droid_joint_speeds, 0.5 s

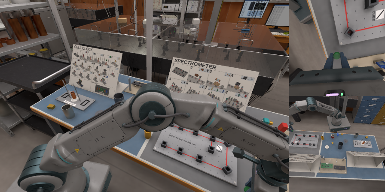R joints 67 52 -27 65 23 68 -162, 160 -640 47, 0 0 -100, 93 -38 0, 22. Torso joints 493. Base. Camera -78 -333 595, 77 16 -62, 19 -98 -1

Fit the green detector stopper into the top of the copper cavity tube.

[-0.33, -0.44, -0.12, 0.73, -0.05, -0.24, 0.10, 0.84, 0.002, 0.000, 0.000, 0.000]
